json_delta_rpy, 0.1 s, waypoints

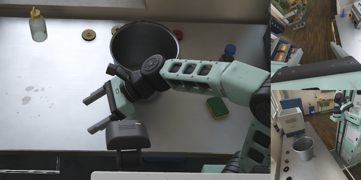R 360 305 579, -25 80 -54, 97 18 -18, 96. Camera -279 238 1635, 57 -4 -82, -1 -100 5

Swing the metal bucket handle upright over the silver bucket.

{"arm": {"position": {"x": 21.1, "y": -20.4, "z": -18.4}, "rotation": {"roll": -1.7, "pitch": 5.6, "yaw": -5.6}, "grip": 0.81}}
